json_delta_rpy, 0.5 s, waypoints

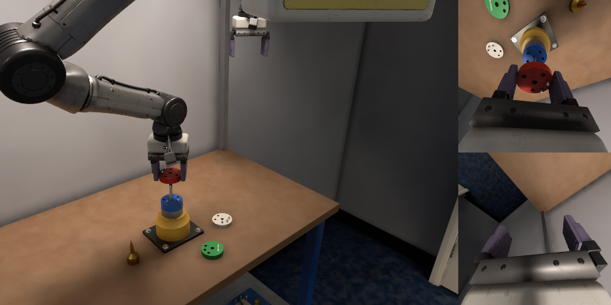R 460 18 438, 0 0 -100, 0 100 0, 94. L 171 299 191, 0 0 -100, 23 97 0, 57. Base. Camera -655 354 647, 87 -22 -43, -24 -97 2

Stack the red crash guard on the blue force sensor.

{"left": {"position": {"x": -0.9, "y": 1.0, "z": -5.0}, "grip": 0.49}, "base": {"forward": -0.1, "left": 0.2, "turn_left": 0.0}}
